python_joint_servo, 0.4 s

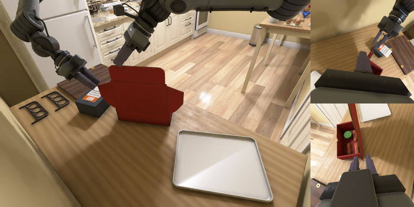R joints 45 48 -74 97 -54 9 25, 387 -106 1064, -14 68 -72, 98 20 0, 24. L joints 37 48 -66 131 -42 -44 -102, 380 31 1177, 43 -54 -72, -78 -62 0, 0. Torso joints 773. Base. Camera 809 366 1430, -69 -34 -64, -40 92 -6
right.servo_j([0.780, 0.839, -1.286, 1.692, -0.935, 0.160, 0.431])
right.gripper.move(0.024)
left.servo_j([0.640, 0.833, -1.153, 2.291, -0.726, -0.760, -1.778])
left.gripper.move(0.000)
torso.move(0.773)
base.move(0.000, 0.000, 0.000)

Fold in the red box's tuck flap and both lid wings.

right.servo_j([0.748, 0.767, -1.310, 1.636, -0.896, 0.119, 0.410])
right.gripper.move(0.000)
left.servo_j([0.637, 0.834, -1.154, 2.290, -0.721, -0.760, -1.784])
